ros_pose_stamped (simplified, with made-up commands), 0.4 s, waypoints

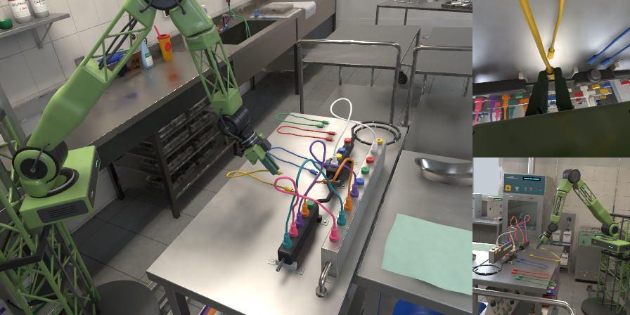R 821 -161 79, 48 -31 -82, 52 86 -2, 13. Base. Camera 510 -1183 829, 14 84 -53, 96 -24 -12
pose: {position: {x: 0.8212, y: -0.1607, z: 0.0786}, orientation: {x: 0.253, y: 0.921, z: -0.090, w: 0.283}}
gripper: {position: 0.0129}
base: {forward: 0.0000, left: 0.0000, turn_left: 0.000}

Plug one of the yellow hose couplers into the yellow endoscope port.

pose: {position: {x: 0.8398, y: -0.0487, z: 0.1236}, orientation: {x: 0.021, y: 0.972, z: -0.031, w: 0.233}}
gripper: {position: 0.0003}
